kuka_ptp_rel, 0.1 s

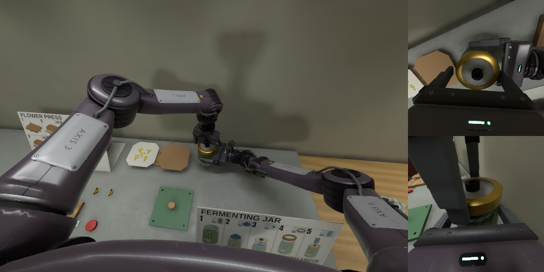R joints 54 25 -106 59 17 33 -116, 567 39 937, 27 93 -25, 96 -28 -1, 96. L joints 92 3 -121 62 -64 16 -54, 561 40 989, -1 1 -100, -44 -90 0, 106. Torso joints 888. Base. Head 6 50. Camera 133 8 1594, 63 6 -77, 10 -100 0

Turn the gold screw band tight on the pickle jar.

R: PTP_REL {A1 -0.07, A2 -0.12, A3 0.02, A4 -0.17, A5 0.01, A6 0.03, A7 0.00}
R: GRIP(85.6)
L: PTP_REL {A1 -1.32, A2 0.43, A3 2.48, A4 -1.00, A5 -1.65, A6 -1.63, A7 8.86}
L: GRIP(106.0)
